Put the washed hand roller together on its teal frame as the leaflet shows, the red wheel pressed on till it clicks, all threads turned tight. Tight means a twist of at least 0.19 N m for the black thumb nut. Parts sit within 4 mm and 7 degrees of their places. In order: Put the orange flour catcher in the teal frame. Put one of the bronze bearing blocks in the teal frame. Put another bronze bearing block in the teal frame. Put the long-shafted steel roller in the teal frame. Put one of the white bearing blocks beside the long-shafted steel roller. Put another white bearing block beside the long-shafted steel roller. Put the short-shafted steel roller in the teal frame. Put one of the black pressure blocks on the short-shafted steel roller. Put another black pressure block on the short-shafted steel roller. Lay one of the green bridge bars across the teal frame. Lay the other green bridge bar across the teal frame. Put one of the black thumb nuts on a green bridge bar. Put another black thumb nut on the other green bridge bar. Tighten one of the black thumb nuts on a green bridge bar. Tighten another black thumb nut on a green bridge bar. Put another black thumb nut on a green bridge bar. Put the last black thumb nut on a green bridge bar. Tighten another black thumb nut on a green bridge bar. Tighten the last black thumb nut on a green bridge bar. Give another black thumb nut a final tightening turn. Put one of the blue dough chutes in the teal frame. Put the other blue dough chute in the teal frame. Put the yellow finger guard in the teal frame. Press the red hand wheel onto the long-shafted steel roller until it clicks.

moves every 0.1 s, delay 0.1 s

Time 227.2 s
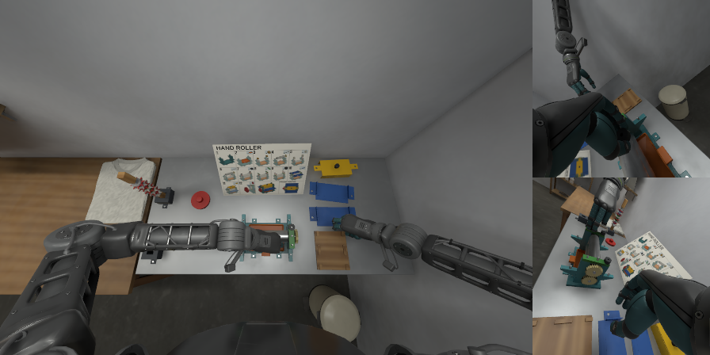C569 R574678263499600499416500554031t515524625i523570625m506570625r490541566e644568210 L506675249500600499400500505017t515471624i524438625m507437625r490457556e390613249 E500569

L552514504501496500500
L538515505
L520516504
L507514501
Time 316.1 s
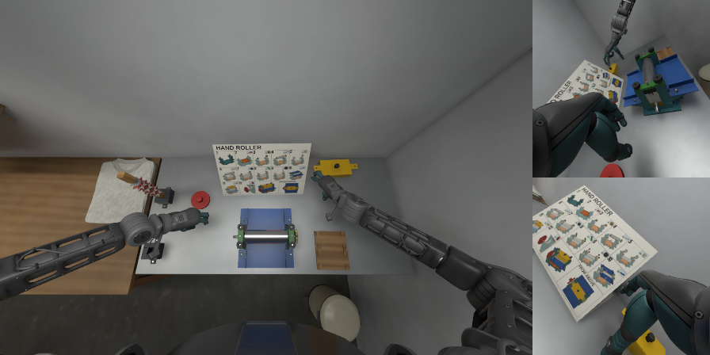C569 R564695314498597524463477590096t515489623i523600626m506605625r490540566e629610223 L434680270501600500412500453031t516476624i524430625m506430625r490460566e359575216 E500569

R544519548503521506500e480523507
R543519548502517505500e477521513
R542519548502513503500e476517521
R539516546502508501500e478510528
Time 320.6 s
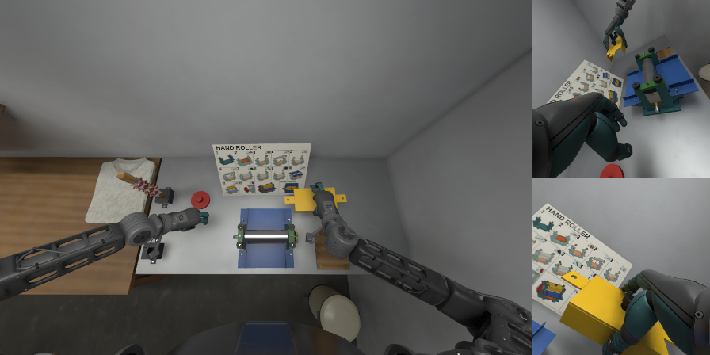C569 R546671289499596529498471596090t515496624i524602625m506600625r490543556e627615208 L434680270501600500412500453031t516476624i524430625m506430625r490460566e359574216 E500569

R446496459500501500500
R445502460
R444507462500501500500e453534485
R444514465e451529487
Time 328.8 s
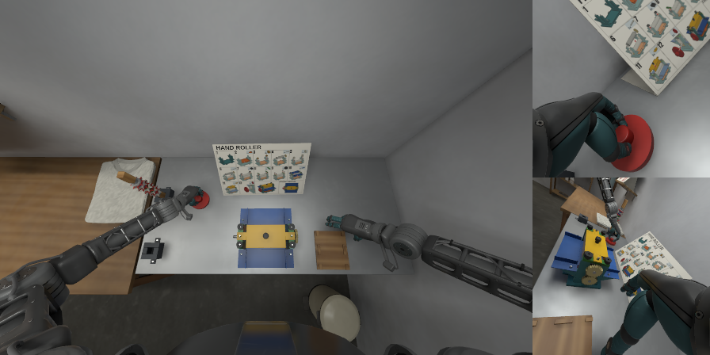C569 R574678263499600499416500554096t515489623i523605625m506605625r490540566e644568209 L415718305500600499475499403024t515474624i524435625m506436625r490460561e373609225 E500569

L503468491487486489500
L505473485482482486500r500499498
L506482478479479484500
L507489473478478483500
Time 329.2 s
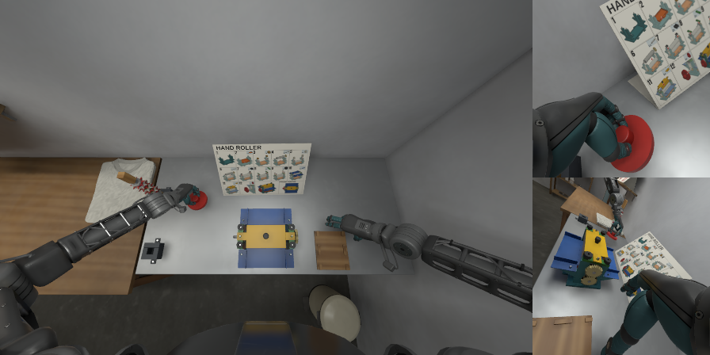C569 R574678263499600499416499554096t515489623i523605625m506605625r490540566e644568209 L417704300519596481495481402023t515474624i524435626m506436625r490459558e367596225 E500569

L508498469478478483500r500499499
L507504469478479483500e497494498
L507509468478479483500
L507511469478478483500i498512496r500499499
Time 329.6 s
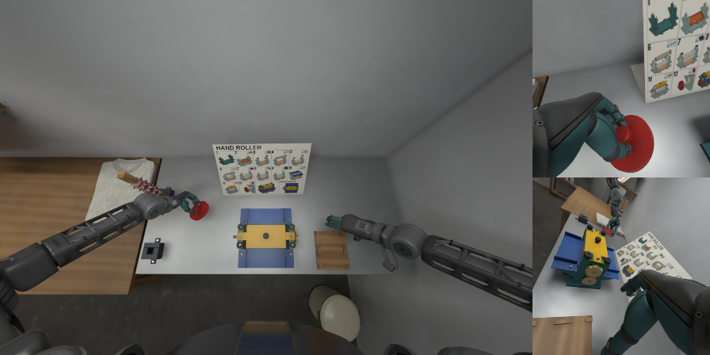C569 R574678263499600499416500554096t515489623i523605625m506605625r490540566e644568209 L421703288546581465514454412023t515474624i524435626m506436625r490458557e365594224 E500569

L508514467478478483500
L509515468478478483500
L512515469478478483500
L515515470478478483500
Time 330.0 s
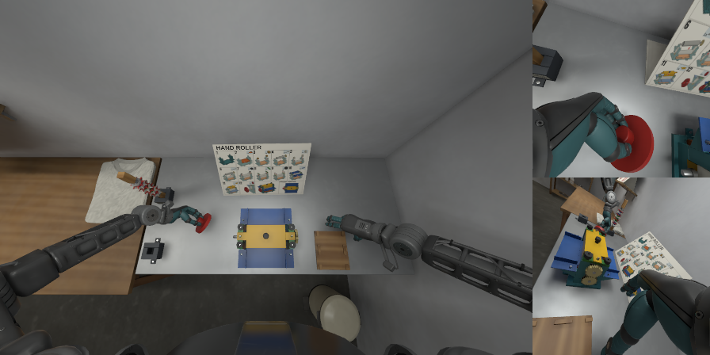C569 R574678263499600499416500554096t515489623i523605625m506605625r490540566e644568209 L425707274575555462524425438023t515474624i524435625m506436625r490457556e366596222 E500569

L520515473478478483500
L524514475478479484500
L528511481478479484500
L531508485479479484500
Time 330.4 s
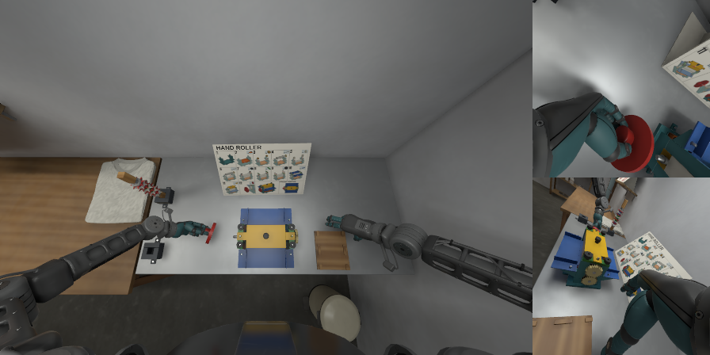C569 R574678263499600499416500554096t515489623i523605625m506605625r490540566e644568209 L434712263594524477517405472023t515474624i524435625m506436625r490457556e369604218 E500569

L534505490483483487500
L535504493488488491500
L528501498494493495500
L519500499
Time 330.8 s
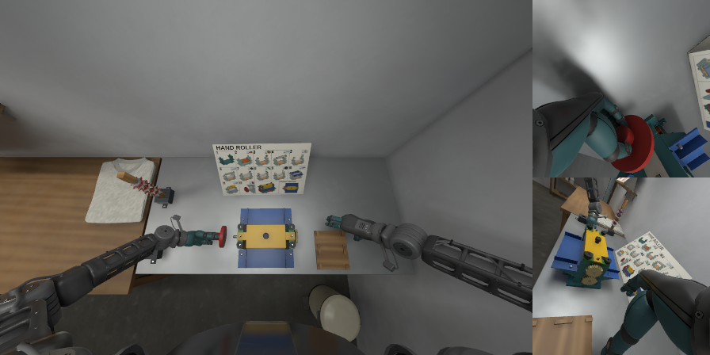C569 R574678263499600499416500554096t515489623i523605625m506605625r490540566e644568209 L448714259600502498502400499023t515474624i524435625m506436625r490457556e374613216 E500569

R500500500 L509500500
L503500500
hold
hold
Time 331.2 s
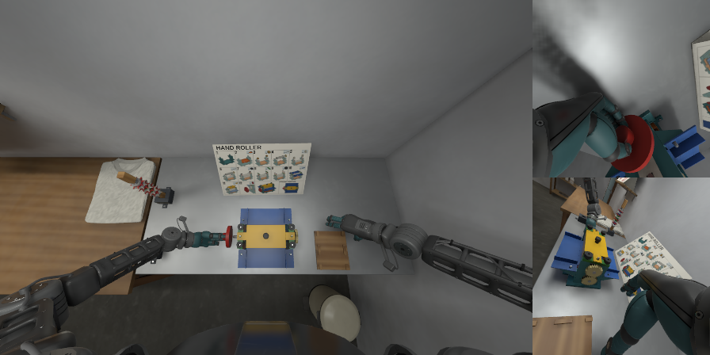C569 R574678263499600499416500554096t515489623i523605625m506605625r490540566e644568209 L453714259600501500501400501023t515474624i524435625m506436625r490457556e375614216 E500569

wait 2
L503500499e500498504
L507500498e500499504
L508499499500500501500
L508499499
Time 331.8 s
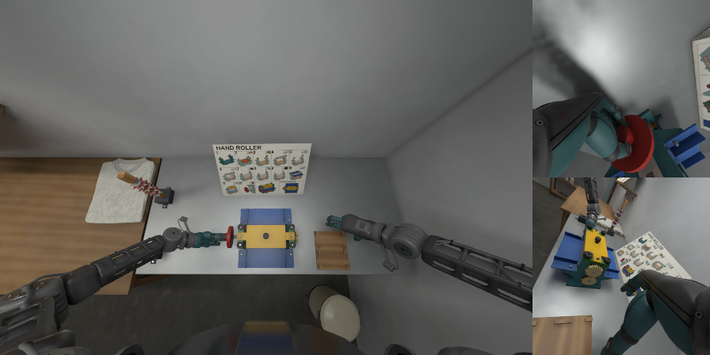C569 R574678263499600499416500554096t515489623i523605625m506605625r490540566e644568209 L455714259600501500501400501023t515474624i524435625m506436625r490457556e375614217 E500569

L507500500
L509500500
L507500500
hold
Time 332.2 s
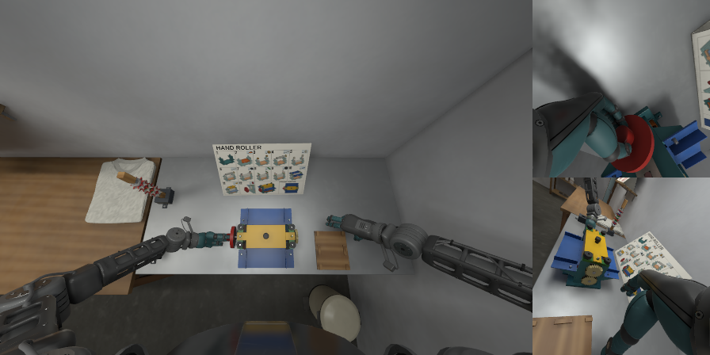C569 R574678263499600499416500554096t515489623i523605625m506605625r490540566e644568209 L458714259600502500502400501023t515474624i524435625m506436625r490457556e376615217 E500569

hold
hold
L507500500i498513496m500508497
L514500500
L518499500
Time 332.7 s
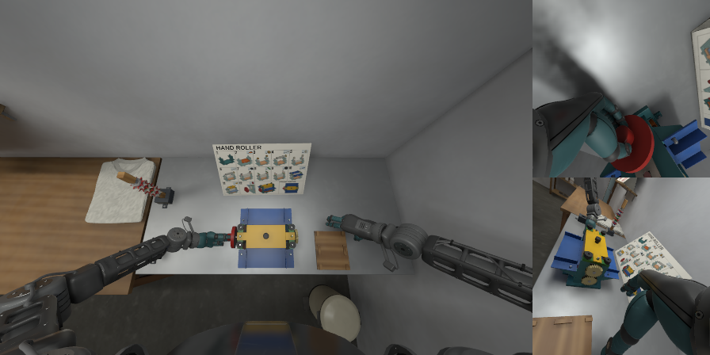C569 R574678263499600499416499554096t515489623i523605625m506605625r490540566e644568209 L459714259600502500502400501023t515474624i524435625m506436625r490457556e376615218 E500569

L518499500
L525499499
L530499499i498511497m500509497
L530499499
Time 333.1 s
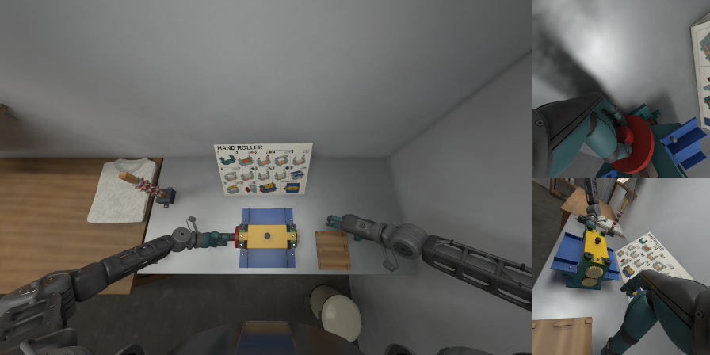C569 R573678263498600499416499554096t515489623i523605625m506605625r490540566e645568209 L462714259600503501503400501023t514475624i524436625m506436624r490457556e378616219 E500569

hold
hold
L521499498
L512499499
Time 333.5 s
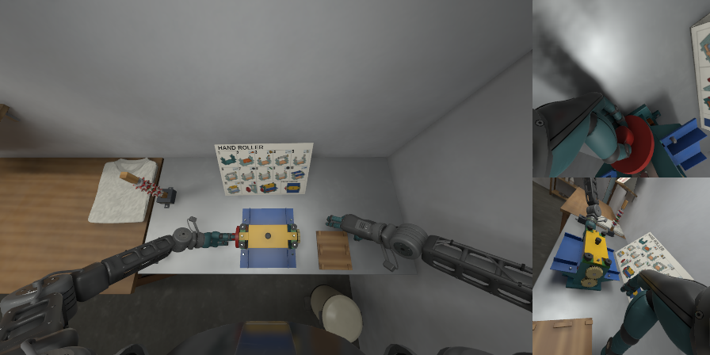C569 R573679263498600499416499554096t515489623i523605625m506605625r490540566e645568209 L462714259600503501503400501023t514475623i524436625m506437624r490457556e378617218 E500569

L503499499
L496499499
L495499499
hold
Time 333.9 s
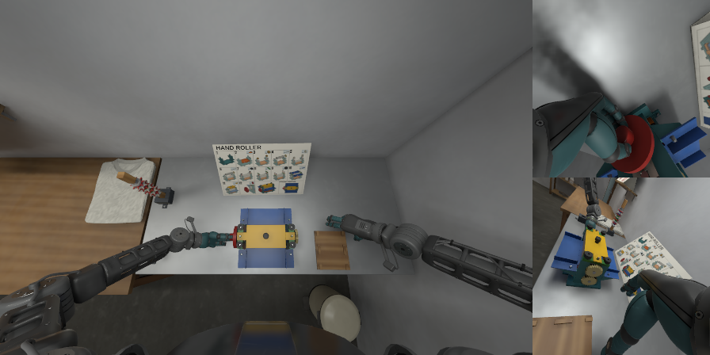C569 R574678263499600499416500554096t515489623i523605625m506605625r490540566e644568209 L461714259600501501501400501023t515474624i524435626m506436625r490457556e377616217 E500569

hold
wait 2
Lt501485496i499509497m500507497
Lt500495499i499503499m500503499
L497500501t500501500i500499500m500499500
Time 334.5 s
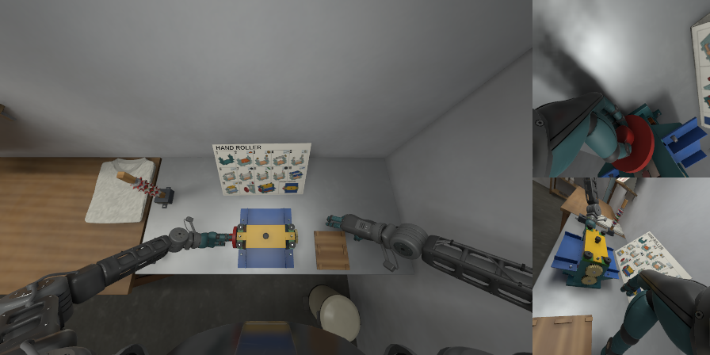C569 R574678263499600499416500554096t515489623i523605625m506605625r490540566e644568209 L460714258600502500502400501024t515474624i524435626m506436625r490457556e376616217 E500569

Lt500503500i500497500m500497500
Lt500505500i500495500m500495500
Lt501517500i499482499m500481499r500502504
Lt501519501i499479500m500477500r500503506
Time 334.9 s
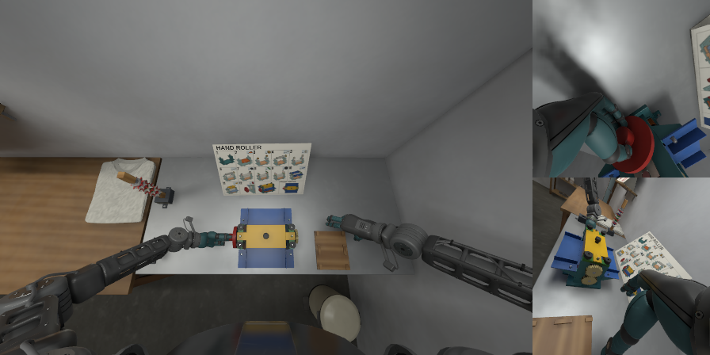C569 R574678263499600499416499554096t515489623i523605625m506605625r490540566e644568209 L460714259600502500502400501040t515482624i524426626m506427625r490458557e376615217 E500569

Lm500483500r500502508
Lt500506500i500493500m500491500
Lm500493500r500500504
Lm500492499
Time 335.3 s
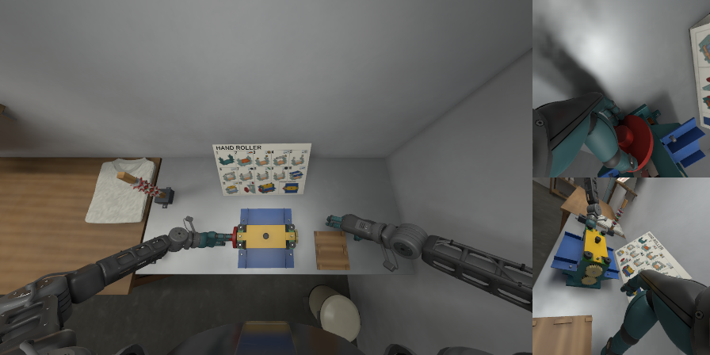C569 R574678263499600499416500554096t515489623i523605625m506605625r490540566e644568209 L460713259600502500502400501068t515496624i523411626m506415626r490460565e376615218 E500569

Lm500492499
L498502499m500491499
Lm500491499
L496503499m500491498
L487503499m500491498
L476501499m500490498
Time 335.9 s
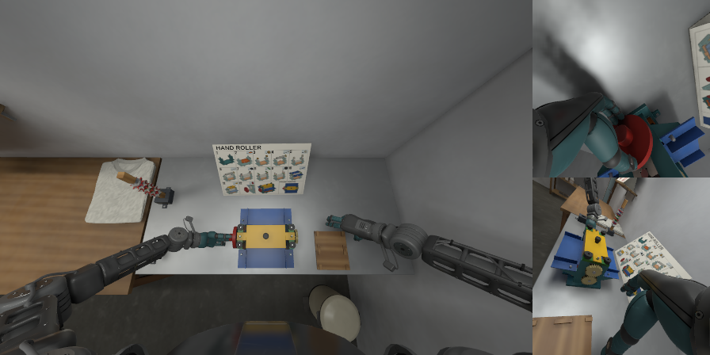C569 R574678263499600499416500554096t515489623i523605625m506605625r490540566e644568209 L460713259600501500501400501068t515496624i523410626m506414626r490460566e376615218 E500569

L469490499
L470476499m501490498
L471460501m500499500
L471450500499500500500m500506501e474452495
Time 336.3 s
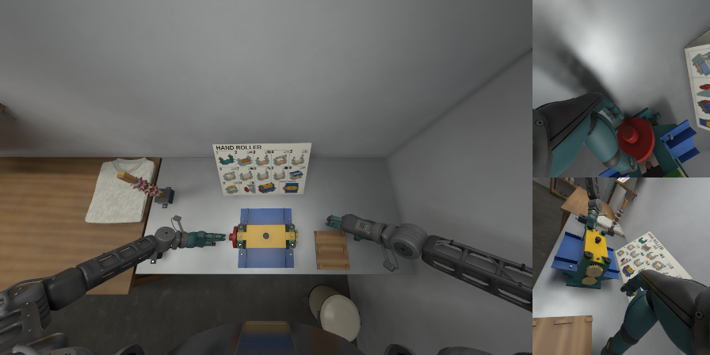C569 R574678263499600499416499554096t515489623i523605625m506605625r490540566e644568209 L447704259600502501502400501074t515496624i524410626m507403624r490460566e368605214 E500569

L472447499
L478452499m500505501
L487469498
L494486498
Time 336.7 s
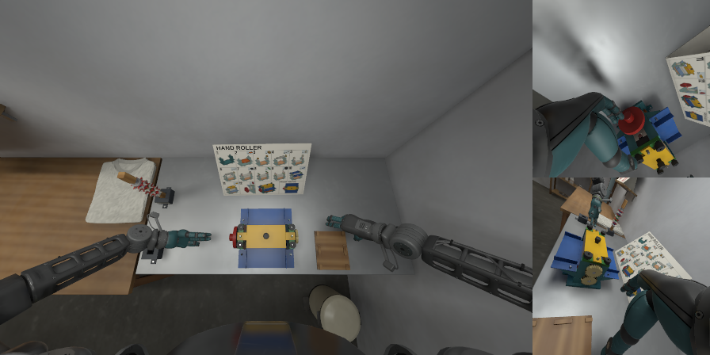C569 R574678263499600499416499554096t515489623i523605625m506605625r490540566e644568209 L438686259600503501503400502070t515496624i524410626m506410625r490460566e362589212 E500569

L498497499
hold
hold
L500500500
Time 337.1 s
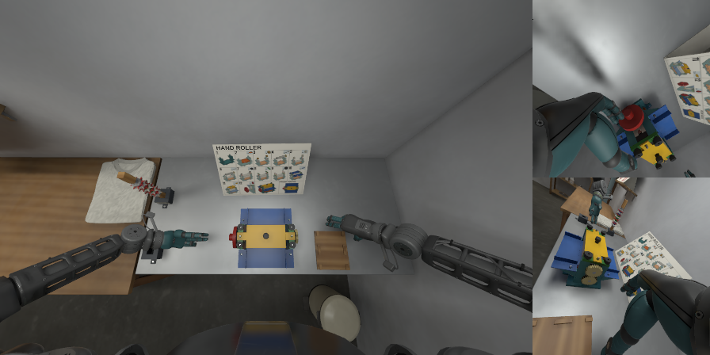C569 R574678263499600499416500554096t515489623i523605625m506605625r490540566e644568209 L437685258600502501502400502070t515496624i524410626m506411625r490460566e360586212 E500569

hold
hold
hold
hold
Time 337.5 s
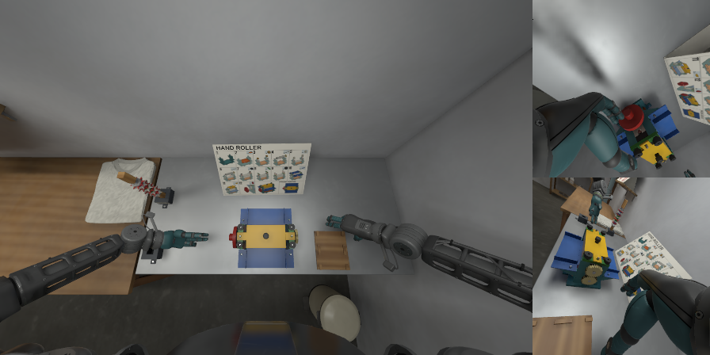C569 R574678263499600499416500554096t515489623i523605625m506605625r490540566e644568209 L437684258600502501502400502070t515496624i524410626m506411625r490460566e360586212 E500569

hold
hold
hold
hold
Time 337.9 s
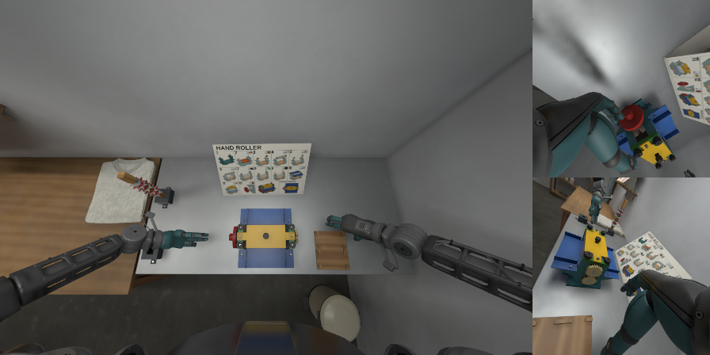C569 R574678263499600499416500554096t515489623i523605625m506605625r490540566e644568209 L437684258600502501502400502070t515496624i524410626m506411625r490460566e360586212 E500569

done
